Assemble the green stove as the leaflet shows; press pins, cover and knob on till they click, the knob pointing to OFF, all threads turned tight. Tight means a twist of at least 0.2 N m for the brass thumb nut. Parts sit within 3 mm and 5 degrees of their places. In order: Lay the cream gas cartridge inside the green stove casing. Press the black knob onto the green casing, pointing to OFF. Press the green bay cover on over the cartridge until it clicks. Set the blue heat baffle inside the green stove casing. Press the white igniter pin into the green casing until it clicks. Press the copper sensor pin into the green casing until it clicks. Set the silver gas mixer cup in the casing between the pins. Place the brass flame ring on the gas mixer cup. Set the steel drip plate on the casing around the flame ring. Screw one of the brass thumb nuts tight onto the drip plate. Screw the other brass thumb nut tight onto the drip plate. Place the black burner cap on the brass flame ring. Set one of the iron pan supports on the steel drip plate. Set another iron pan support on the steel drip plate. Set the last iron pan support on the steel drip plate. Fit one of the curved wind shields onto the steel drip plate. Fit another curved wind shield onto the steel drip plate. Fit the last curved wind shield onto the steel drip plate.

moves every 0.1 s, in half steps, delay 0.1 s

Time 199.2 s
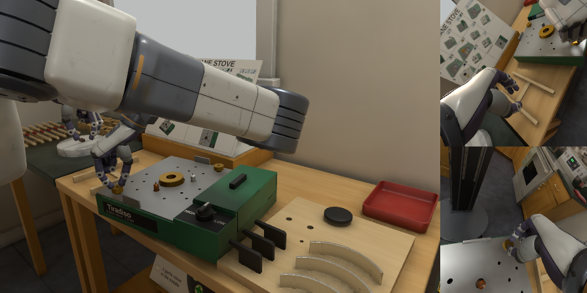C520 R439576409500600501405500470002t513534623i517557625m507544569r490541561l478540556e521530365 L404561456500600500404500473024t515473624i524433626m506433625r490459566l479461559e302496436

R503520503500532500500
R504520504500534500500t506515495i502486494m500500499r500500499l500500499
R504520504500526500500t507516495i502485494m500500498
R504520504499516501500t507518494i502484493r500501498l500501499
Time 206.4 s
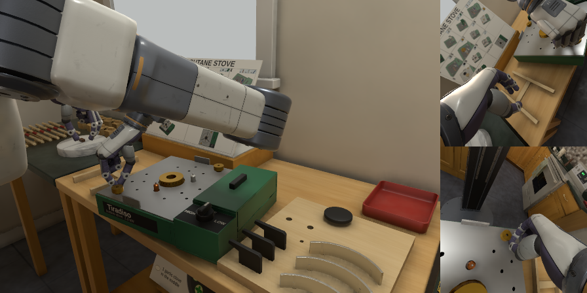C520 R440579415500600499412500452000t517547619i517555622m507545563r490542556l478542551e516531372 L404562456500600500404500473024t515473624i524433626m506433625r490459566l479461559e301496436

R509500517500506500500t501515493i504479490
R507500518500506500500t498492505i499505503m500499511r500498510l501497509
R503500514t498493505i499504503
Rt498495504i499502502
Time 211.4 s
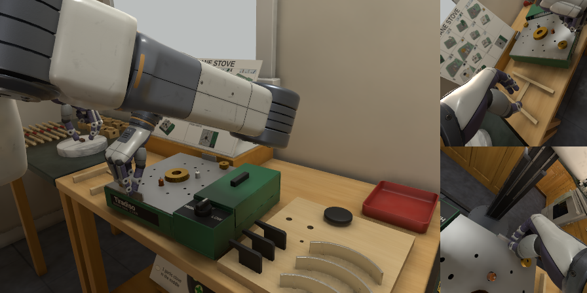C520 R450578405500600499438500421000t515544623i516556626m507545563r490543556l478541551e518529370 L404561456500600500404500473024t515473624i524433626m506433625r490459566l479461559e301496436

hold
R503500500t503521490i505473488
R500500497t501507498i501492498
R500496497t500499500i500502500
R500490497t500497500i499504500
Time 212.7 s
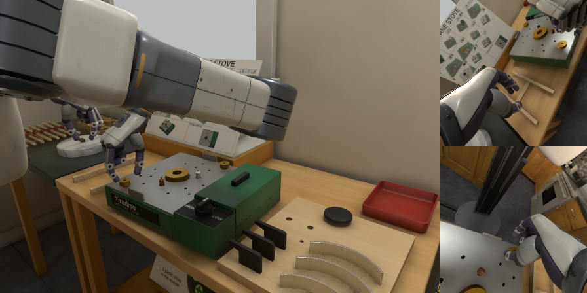C520 R445572412501600500421500439021t515522624i515573626m507543572r490541562l479539558e517527373 L404561456500600500404500474024t515473624i524433626m506433625r490459566l479461559e301496436

R485502524501524501500r500500502l500500501
Rr500500502
R500500503r500500502
R500500500500500500500
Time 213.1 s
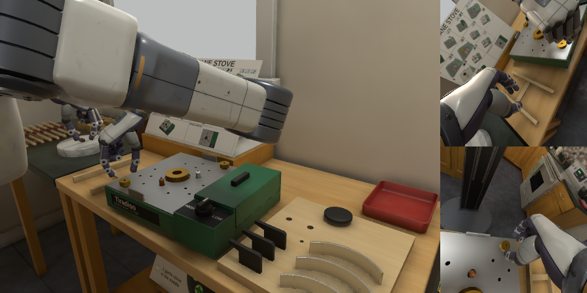C520 R441572417500600500411500454021t515522625i515572625m506543574r490541565l478539559e516528373 L404561456500600500404500474024t515473624i524433626m506433625r490459566l479461559e301496436

hold
hold
R500516500t500505499i501496499
R500530500t500513497i501488498m500500498r500500498l501500498
R501538499t500506499i500495499m501500500r500499500l501500500
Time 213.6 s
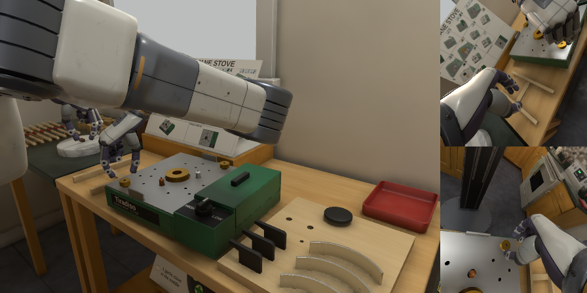C520 R441575417500600500411500454014t515527624i516568625m506543574r490541565l478539559e516529373 L404561456500600500404500473024t515473624i524433626m506433625r490459566l479461559e301496436

R501532499t501513497i501488497m500500498r500500498l501500498
R500520500t499493501i499505501m500500502r500500502l500500501
Rt499491502i499506502
Rt500489503i499507502m500500502r500500502
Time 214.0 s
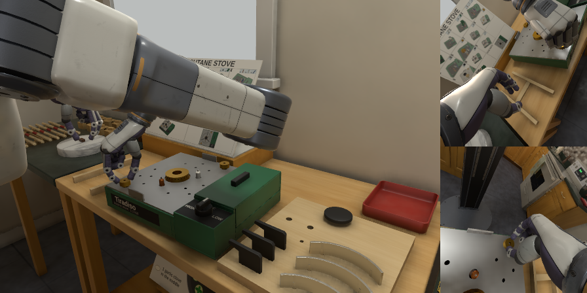C520 R441577417500600501411500454010t515529623i516565624m506543573r490540565l479539559e515531373 L404561455500600500404500474024t515473624i524433626m506433625r490459566l479461559e301496436

R500508500t501493502
Rt501499500i500501500
Rt500510500i500494500
Rt500510499
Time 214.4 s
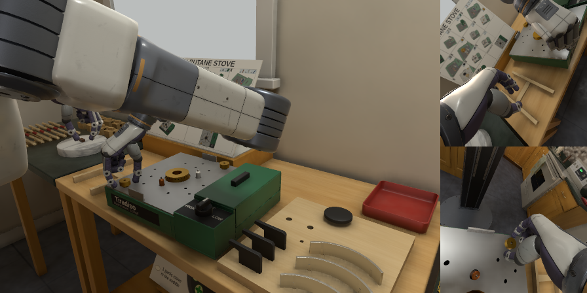C520 R441579417500600500411500454019t515523625i515570626m506543574r490540566l479539559e515532372 L404561456500600500404500473024t515473624i524433626m506433625r490459566l479461559e301496436

R501500501i500494500
Rt500501499i500493499
R500500500500504500500t500507498i501492498
R500500500500514500500t502520494i504479493m500500497r500500498l500500498
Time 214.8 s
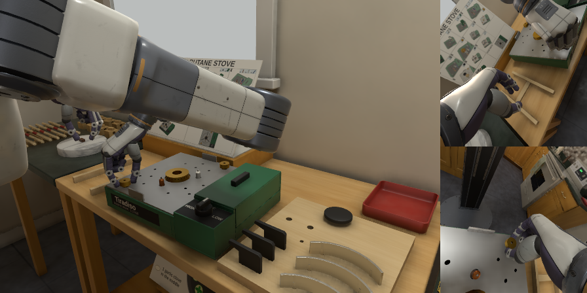C520 R441579417500600500411500454012t515527625i515565626m506543574r490540566l479539559e515531372 L404561456500600500404500473024t515473624i524433626m506433625r490459566l479461559e301496436

R500500500500522500500t503528490i505474489r500500497l501500497
R500500500500526500500t502520494i502482494m500500497
R501500499500520500500t503517495i500484494m500500497r500500497l501501497
R500500497500512500500t504521493i499480492m500500497r500500497
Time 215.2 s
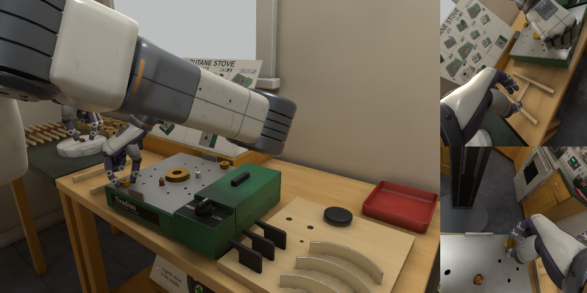C520 R441579418500600500406500467009t513529624i518563626m506543571r490540563l479539557e517532370 L404561456500600500404500473024t515473624i524433626m506433625r490459566l479461559e301496436

Rt506523493i502478492m500500497l501500498
Rt508526491i503475490m500500497r500500497l500500498
Rt509530489i504472488m500500497l500500498
R500498500500502500500t510538483i507465483m500500497r500501497l500500498e504492501
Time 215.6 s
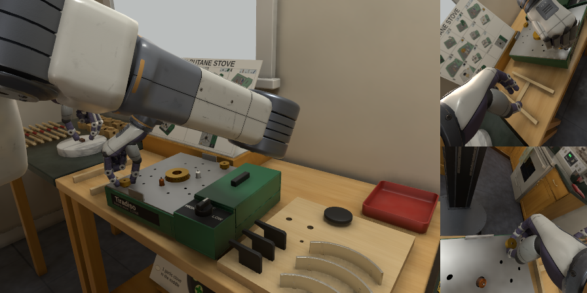C520 R441579417500600500405500470010t512529624i515563625m506544568r490540560l479540554e518532368 L404561456500600500404500473024t515473624i524433626m506433625r490459566l479461559e301496436

R500498500500514500500t510543478i509460478m500500497l500501498
R501500499500524500500t510545476i509459476r500501498
R501500496500520500500m500501498r500501498
R501498493500510500500t510543477l500501499
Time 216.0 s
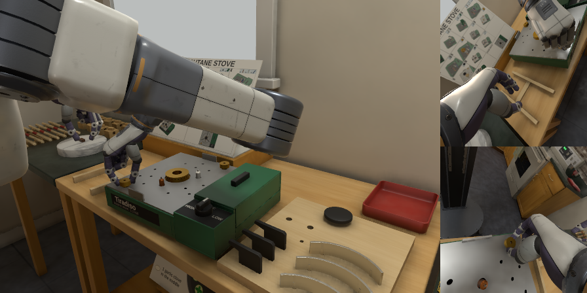C520 R441579418500600500402500479007t513531624i515563625m506544564r490541557l478541552e519532367 L404562456500600500404500473024t515473624i524433626m506433625r490459566l479461559e301496436

R499498493
Rm500501499r499501499
hold
hold
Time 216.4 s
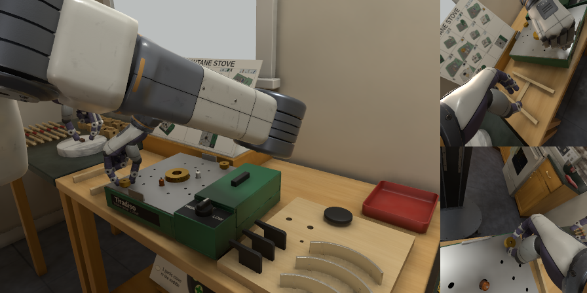C520 R441579418500600500402500481007t512531624i515562625m507545563r490542556l478542551e520532366 L404562456500600500404500473024t515473624i524433626m506433625r490459566l479461559e301496436

R500498497499514499500
R500498497499526499500
R499500496500522500500t512540478r500501500
R500500494
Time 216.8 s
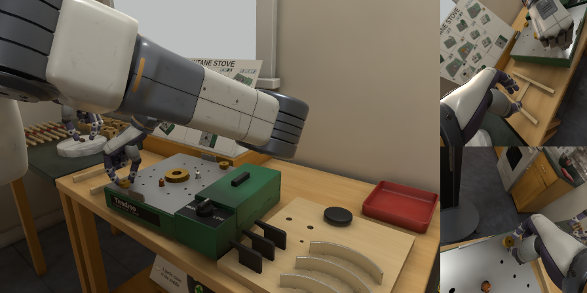C520 R441579418500600500400500492004t511534623i516561625m507545563r490542556l478542551e520532365 L404562456500600500404500473024t515473624i524433626m506433625r490459566l479461559e301496436

hold
hold
hold
Rt505528484i507469481
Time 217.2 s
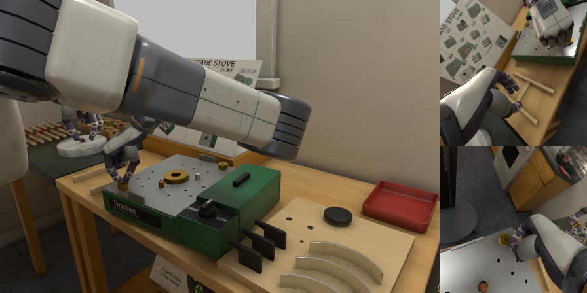C520 R441579418500600500400500494000t515545619i517552622m507545562r490543556l478542551e521532364 L404562456500600500404500473024t515473624i524433626m506433625r490459566l479461559e301496436

Rt505525487i506472484
Rt500489505i498510503m500499503r500499502l501499502
Rt502495505m500498512r500497510l501497509
Rt501497504
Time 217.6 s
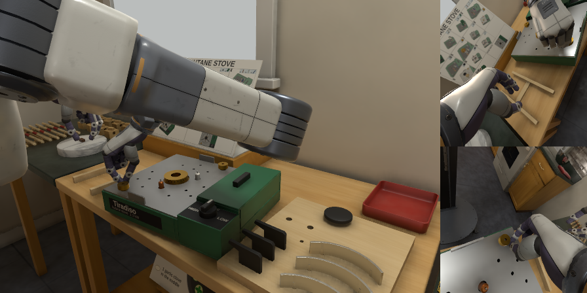C520 R441579417500600500400500494000t514542622i517554623m507545564r490542557l478541552e521532364 L404561456500600500404500473024t515473624i524433626m506433625r490459566l479461559e301496436

Rt500502501r500499507
Rt501508497i501493498m500501502l500500501
Rt504524488i505475490m500500498r500501498l500501498
Rt506536478i508463480m500500497r500500497l501500497
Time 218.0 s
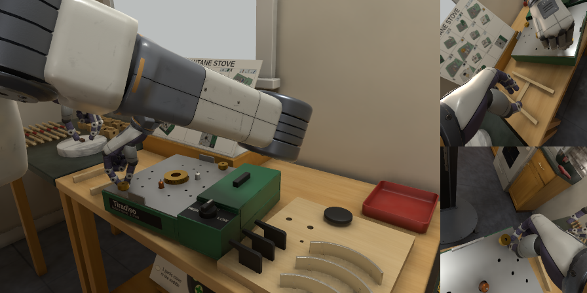C520 R441579417500600500400500494000t514544623i516558624m507543574r490540566l479539559e521532364 L404561456500600500404500474024t515473624i524433626m506433625r490459566l479461559e301496436

Rt507535478i508466479m500500497r500500497l501501497
Rt506527485i506474485m500500498r500500498
R500486500t508519489i505479488m500500498 L517502494500506500500
R501466499t508497500i500498498m500499501r500500501l500500501 L545506485500516500500
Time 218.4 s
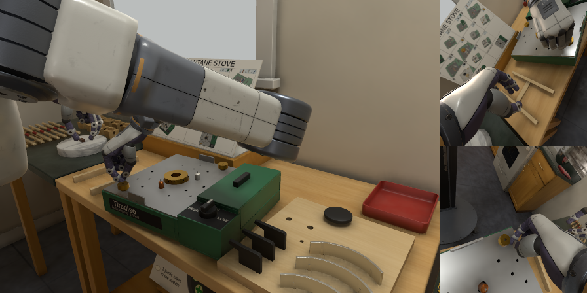C520 R441579418500600500400500494000t508553619i517549622m507544571r490541562l479540556e521532364 L404561456500600500404500474024t515473624i524433626m506433625r490459566l479461559e301496436

R503456497500512500500t506476505i498517503m500499503r500500502l500500502 L573510477500528500500
R504466496500530500500t506471505i497523504r500499503 L589512472500532500500
R503480494500546500500r500500502l500500502 L595514472500534500500e592504549
R501492493499554501500t502487502m500500501r500500502 L597512469500536500500e599504544
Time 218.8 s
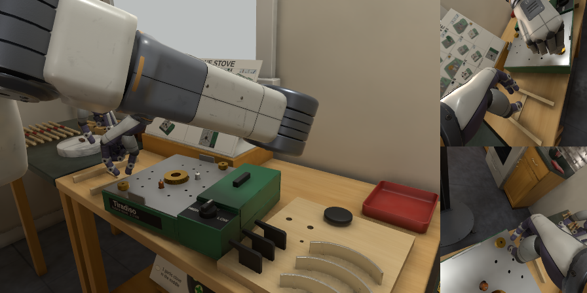C520 R441572417500600500401500511014t514527624i515569625m507543573r490540565l479540558e524529361 L421564451500600500400500494024t515473624i524433626m506433625r490459566l479461559e317498445

R500498492499558501500 L597512469500536500500e602506539
R503502491500560500500e517498466 L599514468500536500500
R503502491500560500500 L595516470500536500500
R501500493500560500500 L592518470501534499500
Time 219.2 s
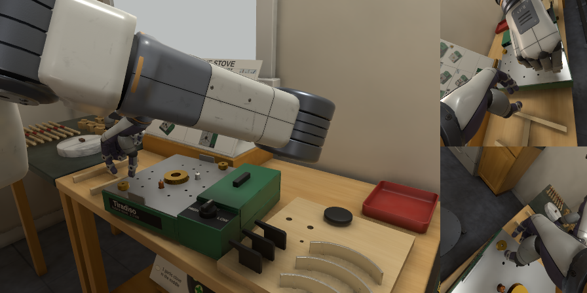C520 R442572415500600500412501548020t514522625i515572625m507543574r490540566l479540559e527529355 L440566445499600500402499519024t515473624i524433626m506433625r490459566l479461559e338499452

R500500492500560500500 L582528474500530497500
R500500492500560500500 L568536480499524499500
R501502493500556500500 L547544487500518500500
R500502494500548500500 L524546493
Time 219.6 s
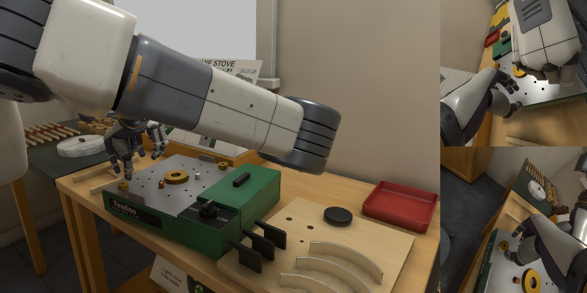C520 R442572414500600499435501576020t514522625i515572625m507543574r490540566l479540559e527532352 L453572441500600500406500535024t515473624i524433626m506433625r490459566l479461559e350504453

R500500497500534500500 L508536497501504499500
hold
L500506500
hold
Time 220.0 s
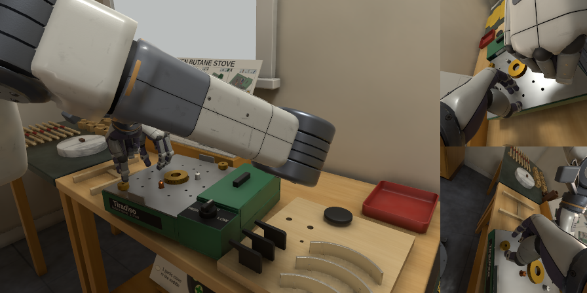C520 R442572413500600499451500587020t514522625i515572625m507543574r490540566l479540559e526536351 L455578441500600500407500538024t515473624i524433626m506433625r490459566l479461559e355509453

hold
L500502500
L500512500
L500520500
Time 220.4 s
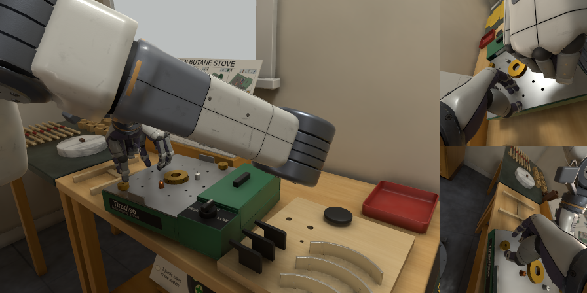C520 R442572413500600499450501587020t514522625i515572625m507543574r490540566l479540559e526536351 L455578441500600500407500538024t515473624i524433626m506433625r490459566l479461559e355509453

L500524500
L499526501
hold
hold
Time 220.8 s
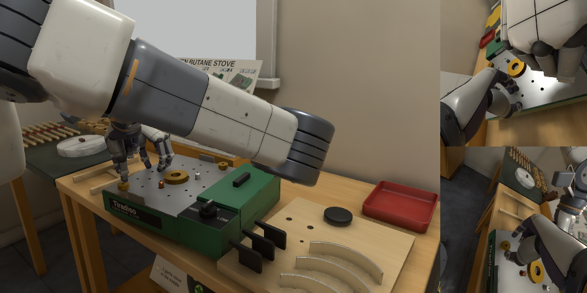C520 R442572413500600500450500587020t514522625i515572625m507543574r490540566l479540559e526536351 L455579440500600501407500538024t515474624i524434625m506433625r490459566l479461559e355511452

hold
hold
L497524503
Lt500498500
Li500498500
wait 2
Lt500495499i499502500m500502499r500500499
Rt500502500 Lt501487497i499506499m500506498r500500497l500500498
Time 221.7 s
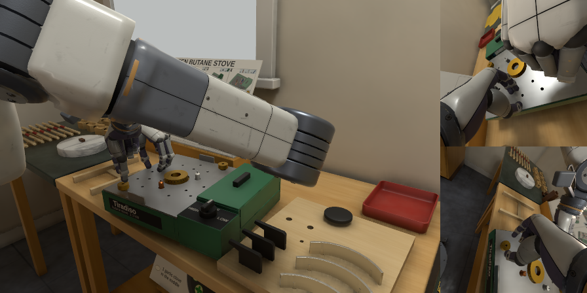C520 R442572413500600499450500587020t514522625i515572625m507543574r490540566l479540559e526536351 L455579441500600501407500538024t515473624i524434625m506433625r490459566l479461559e355511452

R503510503t501505499i501498500 Lt501479494i499510498m500509497
R504526504t501513497i501490498m500500498r500500498l500500499 Lt502479493i499511497m500508497r500500497l501500497
R503536503t501505499i501496500m499500500r500500499l500499500 Lt501491498i499506499m500504499r500500497
R500536503t501510498i501491498m500500498r500500498l501500498 L490522504t499517505i500493502m500492503r500500502l500500502
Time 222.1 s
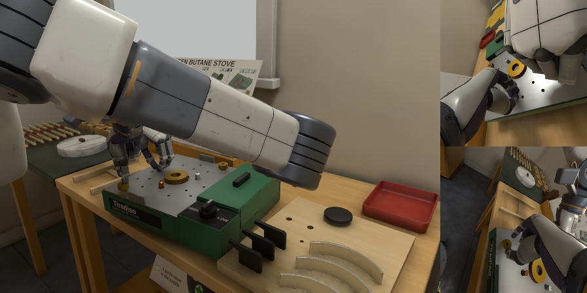C520 R442575413500600499450500587010t515530623i516566624m507543573r490540565l478540559e525537351 L456580440501600500407501538000t517454618i523442623m506442622r490459563l479460557e355511452

R500528503t499493502i499504502m500501501r500500501l501500501 L492522503i501489503r500500502l500501502
Rt500492502i499504501 L493524504i501488503
R501502504t500491502i499506501 Lt498514503i501488503m500494502r500500502l500500502
Rt501496500i500502500 Lt498515504i502487504
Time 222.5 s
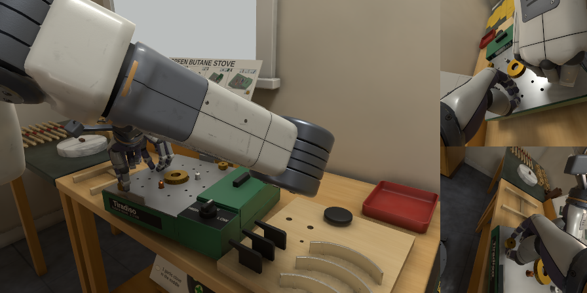C520 R442579413500600499450501587016t515525625i515569625m507544573r490540566l479539559e525539349 L456580440501600500407501538009t516463622i523439623m506437624r490460565l479461558e355511452

Rt500499500 Lt498516504i502487504m500494503
Rt500501500 Lt498517504i502486504
Rt500501500 Lt498517503m500496502
R501504504 Lt498517502i501487502
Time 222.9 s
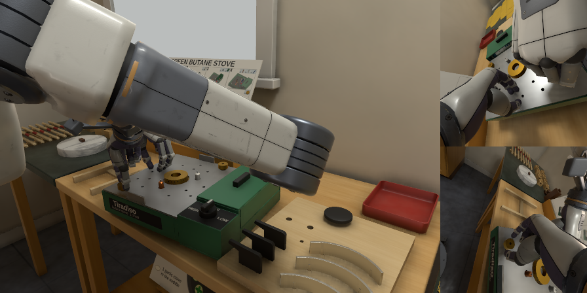C520 R442577413500600500450500587019t515523625i515570625m507544574r490540566l479539559e525538349 L456579440501600500407501538018t516468624i524436625m506434625r490460566l478461560e355511452

R501510504 Lt498516502i501487502m501497501
R501514504 Lt498515502
R503512503 L496528501i502487502
L496526501
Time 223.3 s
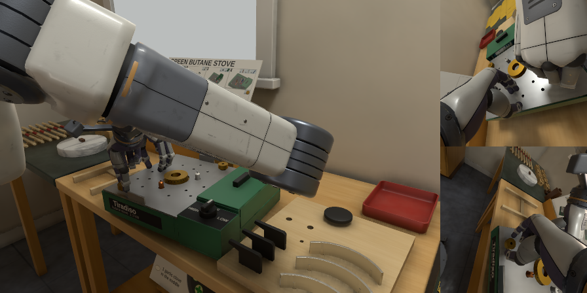C520 R442579413500600500450500587018t515524625i515570625m507544574r490540566l479539559e525539349 L456579441501600501407501538026t515474624i524434626m507432626r490460566l478461560e355511452

hold
Lm500499500
Lt499508501i501490501
L496526501t499506501m499500500
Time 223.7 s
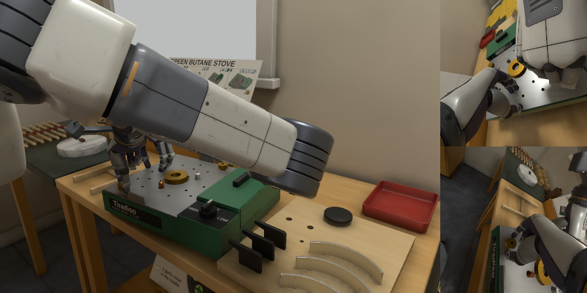C520 R442579413500600500450500587018t515524625i515570625m507544574r490540566l479539559e525539349 L456579441501600501407500538032t514478625i524431626m507431626r490460566l478461560e355511452

R501502504 Lt499504500i501493500m499502499
R503502506 Lt500503500
Lt500502500i500497500
R503502506 Lt500501500i500498500
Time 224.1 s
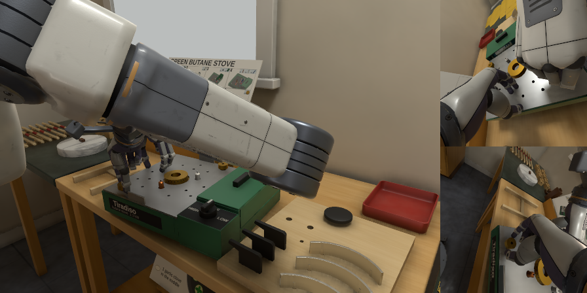C520 R442579413500600499450500587018t515524625i515570625m507544574r490540566l479539559e525539349 L456579441500600501407500538033t514478625i525428626m506433625r490460566l478461560e356511452

Lt500499500i500500501
hold
Rt500504500i500496500 Lt500497500i500502500
Rt500505500i500495500 Lt501496500i499503500
Rt500505500i500495500 Lt501495500i499504500
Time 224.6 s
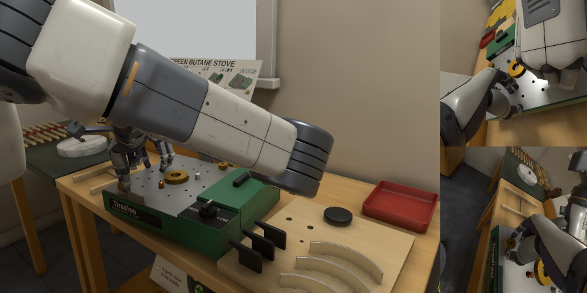C520 R442579413500600499450500587018t515524625i515570625m507544574r490540566l479539559e525539349 L456579441501600500407501538033t514479625i525428626m506433625r490460566l478461560e355511452

Rt500500499i500495500 Lt501494500i499505500
Ri500495500 Lt501492500i499506500
Ri500497500 Li499506499
Rt501513498i501490497r500500499l500500499 Lt502490499i499507498m500501500
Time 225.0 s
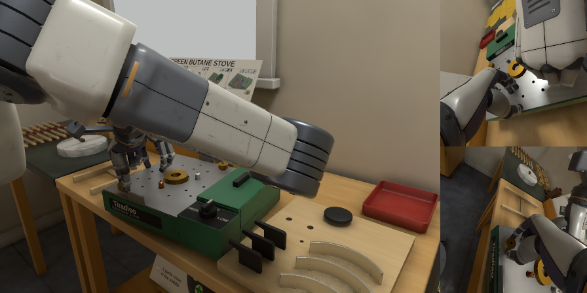C520 R442579413500600500450500587014t515525624i515564626m507544574r490540566l479539559e525539349 L456579440501600500407501538032t514478625i524429627m506433625r490460566l478461560e355511452

Rt502523494i503482493m500500497r500500497l500500497 L496526501t502490498i499507498
Rt502519495i503485494 Lt501491498i500501499
Rt502519495i503484495m500500497r500500497 Lt501491498i500499500
Rt502519494i502483494m500500497r500500497l501501498 Lt501491499i501498501
